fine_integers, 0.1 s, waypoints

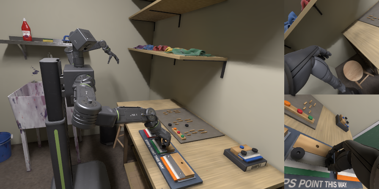R 425 -499 57, 1 0 -100, 89 -46 1, 5, tips 2 27 105, 23 50 105, 5 38 58, -8 35 52, -18 34 47. L 378 448 373, 0 0 -100, -100 0 0, 81, tips 13 10 103, 18 -89 104, 3 -90 105, -11 -90 102, -24 -88 86. Base. Camera 27 -1065 559, 39 87 -31, 92 -40 6
42522,-49892,5723,26787,16337,66,469,232,2669,10508,2295,5046,10494,508,3752,5787,-803,3452,5210,-1826,3398,4750,37809,44814,37253,22201,-22201,-7,8060,1263,1041,10328,1773,-8908,10424,336,-8958,10524,-1052,-9010,10210,-2364,-8790,8573,0,0,0

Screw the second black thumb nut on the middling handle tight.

42542,-49830,5792,26746,16467,-99,0,1543,3918,9991,1695,4046,9994,507,3749,5705,-806,3454,5172,-1809,3399,4762,37912,44835,37200,22208,-22206,6,8060,1263,1041,10328,1773,-8908,10424,336,-8958,10524,-1052,-9010,10210,-2364,-8790,8573,-10,-2,1
